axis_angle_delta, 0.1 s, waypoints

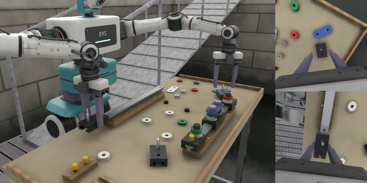R 333 -271 54, 0 0 -100, 100 -1 0, 52. L 614 360 67, 0 0 -100, 84 55 -1, 74. Base. Camera 930 -832 463, -54 77 -34, 82 58 -1

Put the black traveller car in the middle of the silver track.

right position: 0.1 0.2 0.1; gripper: 4.2
left position: 0.0 0.2 -4.6; rotation: 0.39 -0.68 -0.62 0.4
base: 0.0 0.0 0.0
